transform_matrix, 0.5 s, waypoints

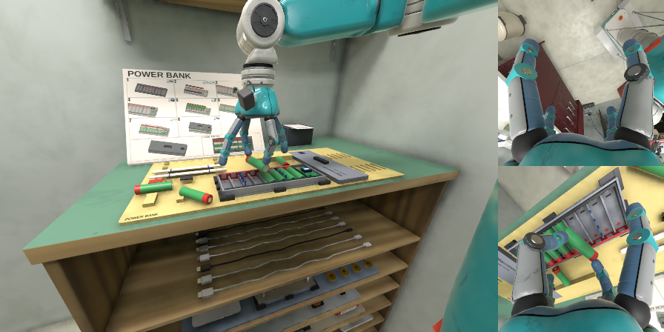R 396 -301 69, 0 0 -100, 99 -17 0, 50, tips 0 -31 123, 76 0 122, 0 32 123, -76 0 121. L 387 290 431, 0 0 -100, 0 -100 0, 126, tips 0 73 123, 73 0 123, 0 -73 123, -73 0 123. Base. Head -41 21. Camera 148 -62 173, 70 -62 -35, -66 -75 0
right matrix: 0.167 0.986 -0.004 0.396 0.986 -0.167 0.000 -0.301 0.000 -0.004 -1.000 0.069; gripper: 0.050; thumb: 0.000 -0.031 0.123; index: 0.076 0.000 0.122; middle: 0.000 0.032 0.123; ring: -0.076 0.000 0.121
left matrix: 1.000 0.000 -0.002 0.387 0.000 -1.000 -0.001 0.290 -0.002 0.001 -1.000 0.431; gripper: 0.126; thumb: 0.000 0.073 0.123; index: 0.073 0.000 0.123; middle: 0.000 -0.073 0.123; ring: -0.073 0.000 0.123
base: 0.000 0.000 0.000
head: -0.721 0.360

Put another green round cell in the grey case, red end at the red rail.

right matrix: 0.406 0.914 -0.004 0.389 0.914 -0.406 0.001 -0.297 -0.001 -0.004 -1.000 0.062; gripper: 0.036; thumb: 0.000 -0.023 0.121; middle: 0.000 0.019 0.119
left matrix: 1.000 0.000 -0.001 0.387 0.000 -1.000 0.000 0.290 -0.001 0.000 -1.000 0.431
head: -0.723 0.360
